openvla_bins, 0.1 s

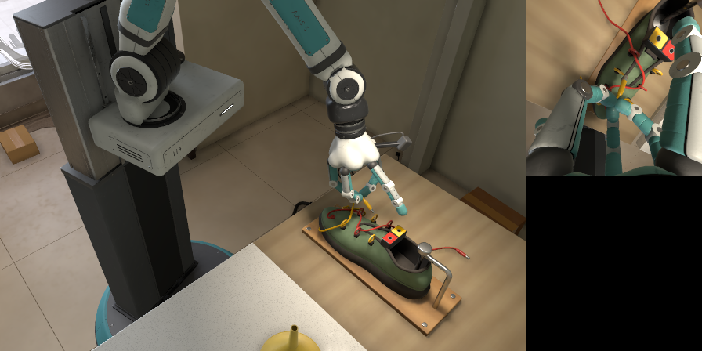R 202 45 965, 21 86 47, -91 34 -22, 0, tips 0 -9 136, 101 -33 138, 5 5 137, -6 5 137, -107 -34 135. Base. Camera 825, 0 -73 -69

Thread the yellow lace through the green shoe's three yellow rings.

129 128 131 130 132 129 0 128 128 128 128 128 128 128 128 128 128 128 128 128 128 128 128 128 128
